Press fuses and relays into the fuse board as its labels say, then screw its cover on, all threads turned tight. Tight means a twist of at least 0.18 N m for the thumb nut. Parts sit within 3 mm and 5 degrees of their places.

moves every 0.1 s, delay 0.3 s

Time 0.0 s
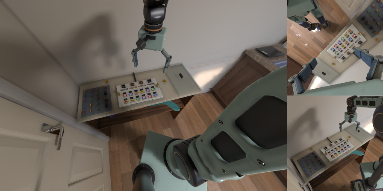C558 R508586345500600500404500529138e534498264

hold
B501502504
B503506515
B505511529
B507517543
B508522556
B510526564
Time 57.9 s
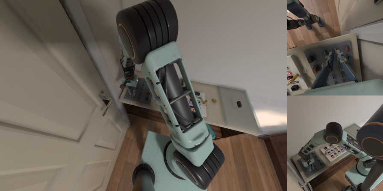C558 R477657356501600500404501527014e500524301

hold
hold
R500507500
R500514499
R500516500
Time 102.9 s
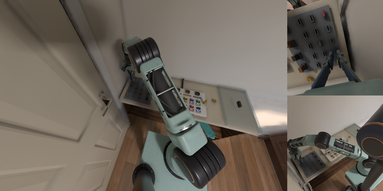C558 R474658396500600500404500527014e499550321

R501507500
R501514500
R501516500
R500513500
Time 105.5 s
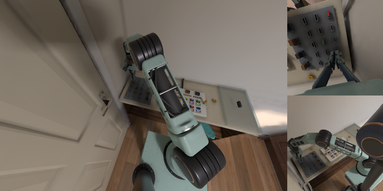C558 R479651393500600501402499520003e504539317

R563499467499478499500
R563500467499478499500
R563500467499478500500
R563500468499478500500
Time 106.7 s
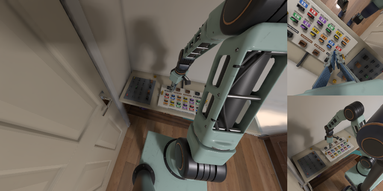C558 R559644351499600500427499432003e549509293

R562505468499478499500
R557510470500480500500
R544521477500485500500
R531529484500489499500
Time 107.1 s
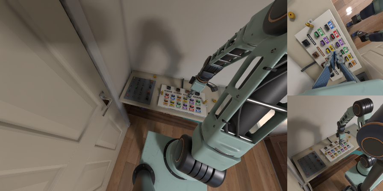C558 R587645336500600500453500412003e562508287

R517527492500494499500
R505518498500498499500
R500510500
hold
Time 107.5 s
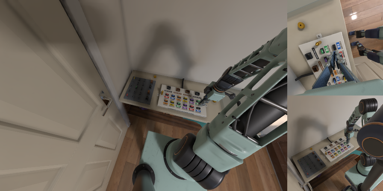C558 R604654327499600500472500404003e574513288

hold
hold
hold
R500502500
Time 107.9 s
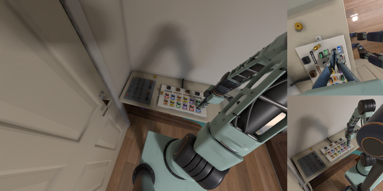C558 R604658327500600500473500404003e575515290

R500504500500499500500
R500507500
R500509501
R499512500
R500514499
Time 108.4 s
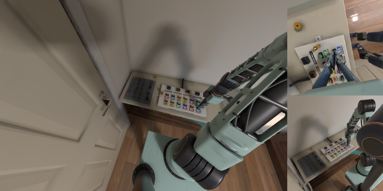C558 R604659327500600500473500404003e576516291

R500514500
R500511500
R500507500
R500501499
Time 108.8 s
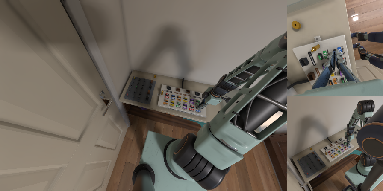C558 R605662328500600500473500404003e578517293

R500500499
R500499499
hold
hold
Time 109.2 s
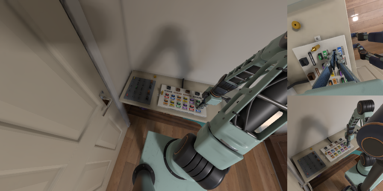C558 R604662327500600500473500404003e577517292

hold
R500499500500500500510
R500500500500500500508
hold
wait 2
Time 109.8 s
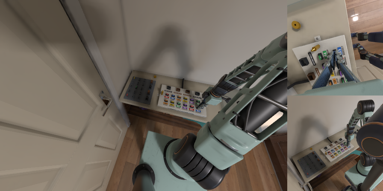C558 R604662327500600500473500404011e577517292

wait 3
R499493500
R498484501500501500500
R490474505500505500500
R480469511500510500500
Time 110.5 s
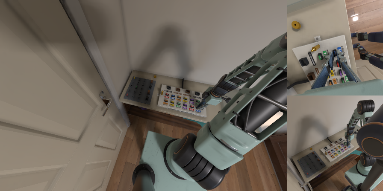C558 R604661327500600500473500404014e576516291

R466473520500517500500
R455483527499522500512
R447492531499526500500
R444498532500528501500e466501517
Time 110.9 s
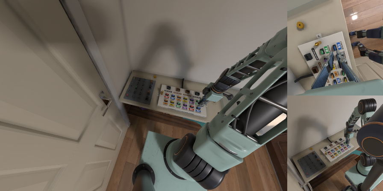C558 R598650331500600501463501407014e566510288

R443500533500529501500e466504518
R443501533500528500500
R442501534500529500500
R442500533500529500500
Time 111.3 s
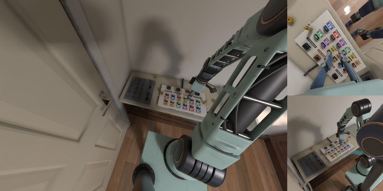C558 R576647344500600500431500428026e552510295

R443500532500529500500
R442500533501529501500
R443501533501529501500
R445501532501528500500
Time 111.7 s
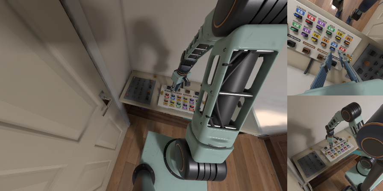C558 R551647358501600499407500464026e536513302

R448502530500526500500
R455504525500523501500
R470511517501516501500
R481518511501510500500
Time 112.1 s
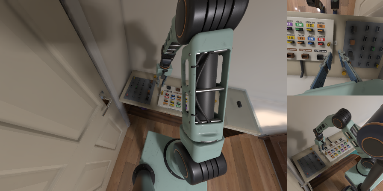C558 R526647373501600500400501505026e522521308

R491519505
R498515502
R501507500501500501500
hold
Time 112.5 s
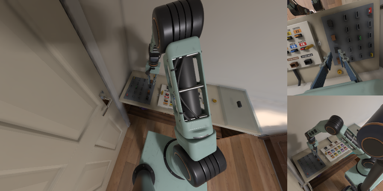C558 R514652380501600499404501526026e515528313

R500500500
hold
hold
hold
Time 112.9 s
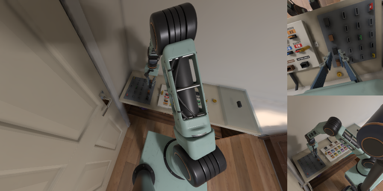C558 R514655380500600500404500527026e516528314

R501507500
R500514500
R500515500
R500513500
R500508500
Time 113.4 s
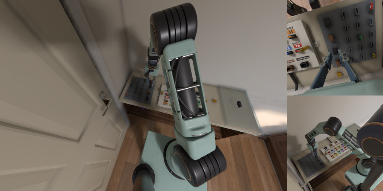C558 R514657380500600500404500527026e516530315

hold
hold
R500500499500500500474
hold
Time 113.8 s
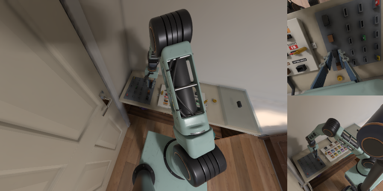C558 R514662380500600500404500527026e515532317

hold
hold
hold
hold
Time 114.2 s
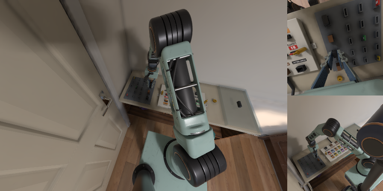C558 R514662380500600500404500527015e515532317

hold
hold
hold
hold
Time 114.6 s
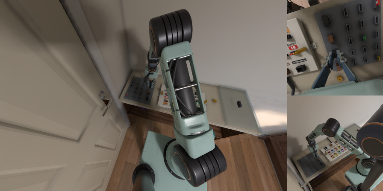C558 R514662380500600500404500527014e515532317

R500493500
R502485500500499500500e499492493
R508476500500492500500
R515473499500483500500
R525478499500473500500
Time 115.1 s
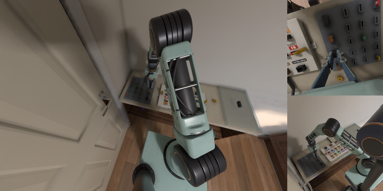C558 R514660379500600500404500526014e515530315

R533487498500464500500
R537495497499459500500
R540498498499456500500
R540500498500456500500
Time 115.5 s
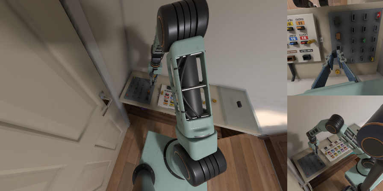C558 R522650379500600501400500496014e524524312

R539500497500456500500
R538500497500457500500
R536501497500460500500
R529504498500468500500
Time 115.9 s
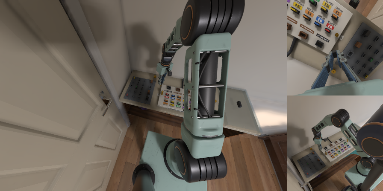C558 R539650378500600500423500436014e539522312

R519508499500477500500
R510509500501487500500
R503508500
R500505499
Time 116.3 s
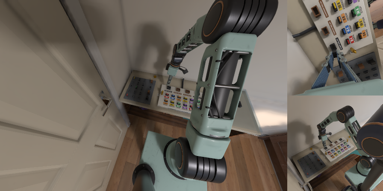C558 R553651377500600500466499406014e550523313

hold
hold
hold
hold
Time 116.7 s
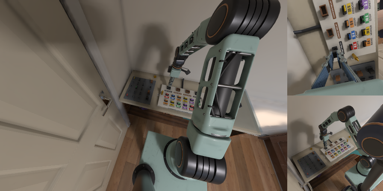C558 R555654377500600500473500404014e551524313

R500502499
R501504499499499500500
R501507499e497503504
R500508500500500500500
R500508500
R500509499
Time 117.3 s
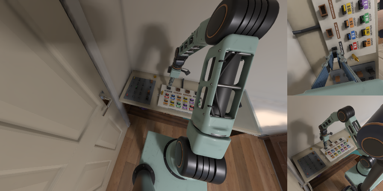C558 R555655376500600500473499404014e551525314

R500514499
R500519499
R500518499
R500520499
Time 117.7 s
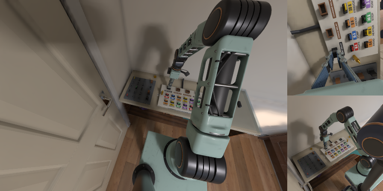C558 R555658377500600500473500404014e550526316

R500518499
R500515499
R500508499
R500501499
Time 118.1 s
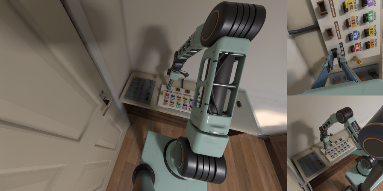C558 R555659377500600501473501404014e551527317

R500498499
R500497499
hold
hold
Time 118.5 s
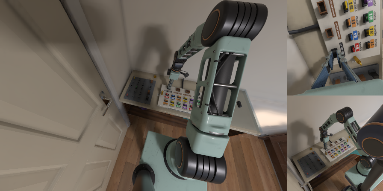C558 R555659376500600500473500404014e550526315

hold
R500498499499500500512
R500499499
hold
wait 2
